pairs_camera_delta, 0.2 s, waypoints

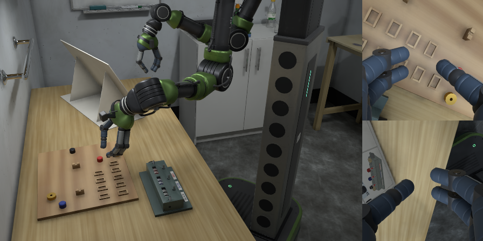R -133 -222 1562, 4 88 47, 85 -28 45, 18, tips 0 -18 146, 12 17 147, -12 17 147. L -220 85 1111, -41 86 30, -65 -51 56, 30, tips 0 24 145, 12 -23 147, -12 -23 146. Base. Camera 710, 1 -88 -47

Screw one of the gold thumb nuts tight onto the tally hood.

R: position x=+0 y=+1 z=+0 grip=+1 thumb thumb_x=+0 thumb_y=+0 thumb_z=+0 index index_x=+0 index_y=+0 index_z=+0 middle middle_x=+0 middle_y=+1 middle_z=+0 | L: position x=-28 y=+6 z=-19 rotation rx=+3.5 ry=-9.0 rz=-7.6 grip=-1 thumb thumb_x=+0 thumb_y=+0 thumb_z=+0 index index_x=+0 index_y=+0 index_z=+0 middle middle_x=+0 middle_y=+0 middle_z=+0 | base forward=+0 left=+0 turn_left=+0.0
